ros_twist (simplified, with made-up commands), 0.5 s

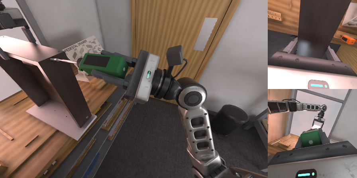R 345 42 426, 29 93 24, 78 -38 50, 42. L 536 363 399, 3 3 -100, 88 -48 1, 87. Base. Camera 124 -8 540, 75 -8 -66, -10 -99 0

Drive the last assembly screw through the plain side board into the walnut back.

right_twist: {linear: {x: 0.000, y: 0.002, z: -0.044}, angular: {x: 0.19, y: -0.09, z: -0.02}}
right_gripper: {position: 0.032}
left_twist: {linear: {x: 0.000, y: 0.000, z: 0.000}, angular: {x: 0.00, y: 0.00, z: 0.00}}
left_gripper: {position: 0.066}
cmd_vel: {linear: {x: 0.000, y: 0.000}, angular: {z: 0.000}}
